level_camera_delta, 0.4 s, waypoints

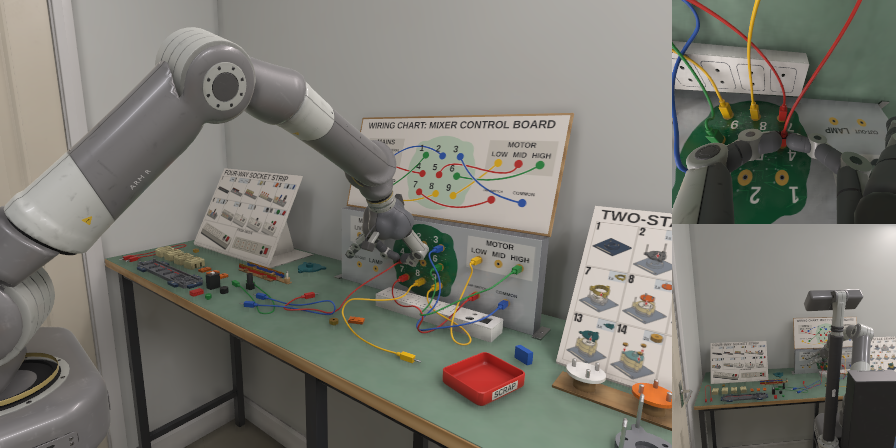R 152 312 1003, 31 85 44, -78 -4 62, 5, tips 0 -15 158, 30 126 155, 0 13 160, -30 127 155. Base. Camera 416, 0 22 98, 100 1 0

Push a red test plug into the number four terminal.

R491485490500500500510t500494500i500499501m500505500r500500500 B500500500
